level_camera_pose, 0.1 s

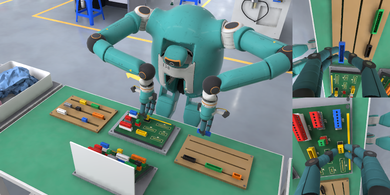R 17 806 990, 2 100 5, 48 -6 87, 16, tips 0 -17 145, 12 16 146, -12 16 147. L 257 781 852, 2 100 4, -45 5 -89, 10, tips 0 14 145, 12 -12 146, -12 -12 147. Base. Camera 880, 1 58 81, 100 -2 0
R504702498502600505548494587016t500500500i500500500m500500500 L564695463502600504455505411010t500500500i500500500m500500500 B500500500

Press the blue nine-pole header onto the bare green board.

R496698500502600505548494588025t500495500i500505500m500505500 L552695467503600505455506411000t500484493i500512495m500513494
